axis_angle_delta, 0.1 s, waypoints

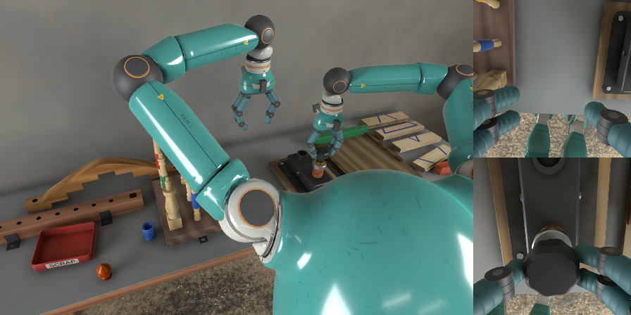R 453 -61 157, 0 0 -100, 24 -97 0, 38, tips 0 -29 145, 12 26 146, -12 26 146. L 431 159 298, 1 -1 -100, 23 -97 1, 54, tips 0 36 146, 12 -35 147, -12 -35 147. Base. Camera -301 307 742, 79 -10 -61, -13 -99 0

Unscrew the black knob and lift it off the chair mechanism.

right position: 0.2 -0.2 0.2; rotation: 0.00 0.00 1.00 15.5; gripper: 2.3; thumb: 0.0 2.7 -1.0; index: 0.0 -1.9 -0.6; middle: 0.0 -1.9 -0.6
left position: -0.1 -0.1 0.0; rotation: -0.37 0.06 -0.93 0.3; gripper: 5.5; thumb: 0.0 0.1 0.0; index: 0.0 -0.1 0.0; middle: 0.0 -0.1 0.0
base: 0.0 0.0 0.0
